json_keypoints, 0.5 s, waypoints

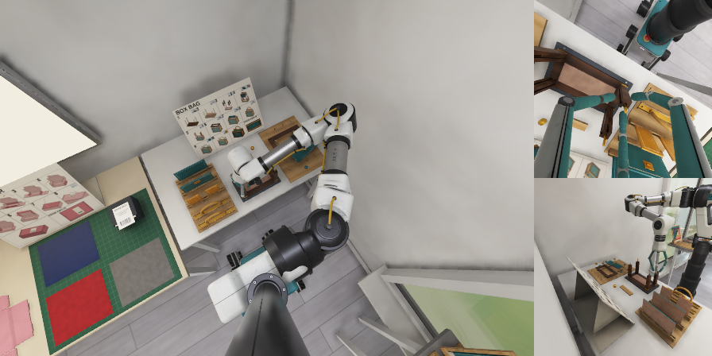R 384 -111 120, -1 7 -100, 0 100 7, 34, tips 0 -23 199, 20 12 199, -21 12 199. Base. Camera 27 -36 1156, 31 -18 -93, -50 -87 0
{"arm": {"points": [385.6, -120.1, 239.6, 384.3, -138.5, 118.0, 384.1, -84.3, 121.9], "thumb": [0.0, -23.2, 199.2], "index": [20.4, 12.0, 199.0], "middle": [-20.7, 11.8, 199.2]}, "base": [0.0, 0.0, 0.000]}

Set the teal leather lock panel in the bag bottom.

{"arm": {"points": [400.0, -101.4, 290.9, 393.4, -118.6, 169.5, 407.4, -68.5, 172.8], "thumb": [0.0, -22.3, 199.3], "index": [19.5, 10.8, 199.7], "middle": [-19.8, 11.6, 199.9]}, "base": [-1.0, 0.0, 0.000]}
